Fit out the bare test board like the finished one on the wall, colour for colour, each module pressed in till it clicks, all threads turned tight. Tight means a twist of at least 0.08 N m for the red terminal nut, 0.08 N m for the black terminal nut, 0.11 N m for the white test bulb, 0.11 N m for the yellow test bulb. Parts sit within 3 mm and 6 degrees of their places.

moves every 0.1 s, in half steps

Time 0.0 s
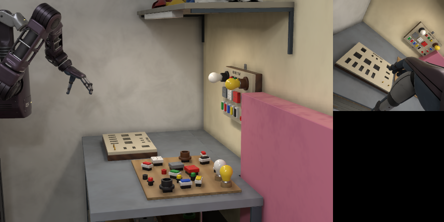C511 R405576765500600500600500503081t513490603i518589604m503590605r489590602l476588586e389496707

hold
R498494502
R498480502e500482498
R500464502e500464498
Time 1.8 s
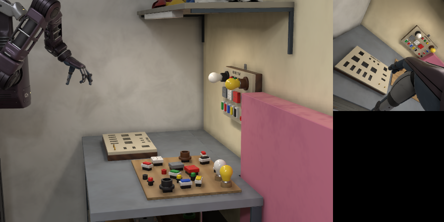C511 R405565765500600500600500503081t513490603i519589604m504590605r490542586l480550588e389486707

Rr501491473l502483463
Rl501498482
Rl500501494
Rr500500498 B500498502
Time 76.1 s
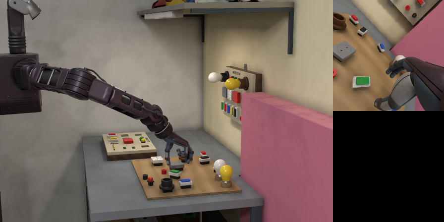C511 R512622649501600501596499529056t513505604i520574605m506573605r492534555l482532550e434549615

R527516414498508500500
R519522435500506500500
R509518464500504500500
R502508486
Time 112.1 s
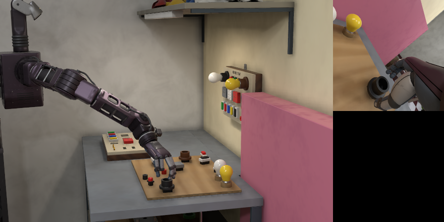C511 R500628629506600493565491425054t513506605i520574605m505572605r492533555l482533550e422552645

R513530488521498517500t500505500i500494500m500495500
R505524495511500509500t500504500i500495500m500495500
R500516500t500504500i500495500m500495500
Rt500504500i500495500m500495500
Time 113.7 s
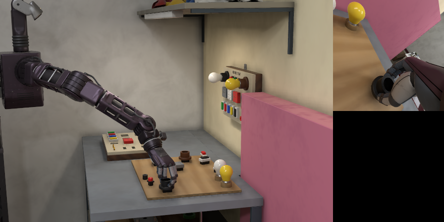C511 R501633628500600500566500425032t512516604i520560605m505561605r492534551l483533546e427554649

Rr500500498l500500498
hold
Rr500501498l500501498
R498496502
R498490502
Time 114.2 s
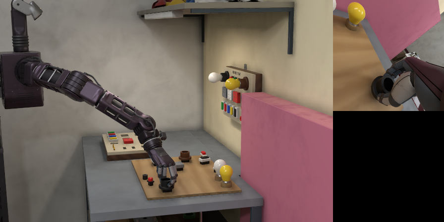C511 R501633629500600500566500425032t512516604i521559606m505561605r492534549l482534544e426554649

R498474502500498500500
R497450505500494500500t502511499r500501499l500501499
R493434523500488500500
R487430552498482500500
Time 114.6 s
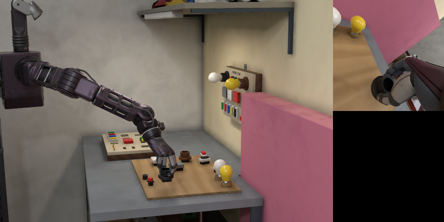C511 R500623632500600500570500428032t513515605i521559606m505561605r492535548l482535543e422551645

R481442581498476500500
R477468600500472500500
R477490610500472500500
R477500614500472500500
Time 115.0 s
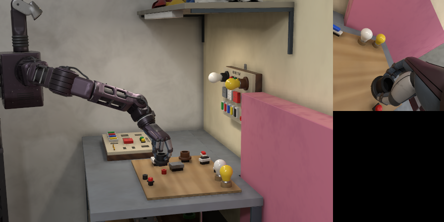C511 R496617652501600499582499443032t513516605i521559606m505561605r492535548l482535543e417549641

R475502614500470502500
R475500614502470502500
R475500614502472500500
R475500614502472500500
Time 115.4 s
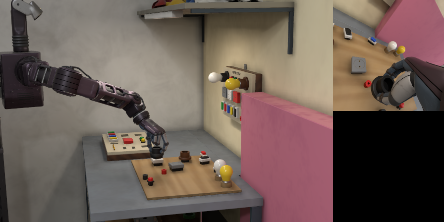C511 R491617675501600499592499461032t513516605i521559606m505561605r492535548l482535543e419549643

R475500612500472500500e532494524
R477500612500472502500e538490529
R477498614500470502500e539492537
R475498612500470500500e540498541
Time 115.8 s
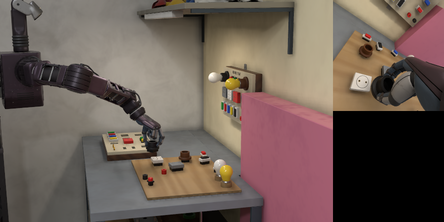C511 R487617699500600499598500481032t513516605i521559606m505561605r492535548l482535543e427548649

R475498612500472500500e542496545
R475500614502472500500e545498552
R475500614502472500500e544498557
R475500612500472500500e543498563
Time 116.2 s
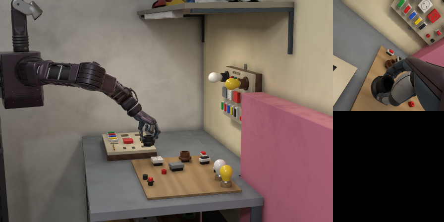C511 R482617722501600500600499501032t513516605i521559606m505561605r492535548l482535543e436547660

R475498612500470500500e542498569
R475498614500470502500
R475498614500472502500
R477500612500472500500
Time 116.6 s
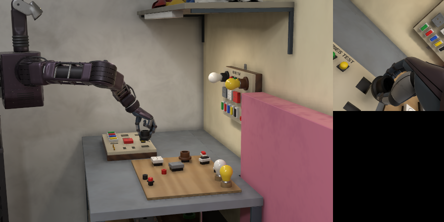C511 R477617745500600499598501522032t513516605i521559606m505561605r492535548l482535543e445547676

R477500612502472500500e527502577
R475498610502472500500e521498584
R473498613502472500500e518498586
R475498612500472500500e514502589
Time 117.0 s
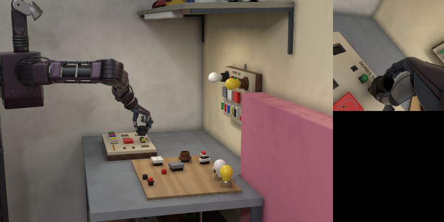C511 R472618769500600500591500541032t513516605i521559606m505561605r492535548l482535543e450547693

R475498612500472500500e508502588
R475498610500472500500e502502589
R474498606502472500500
R476498604502472498500
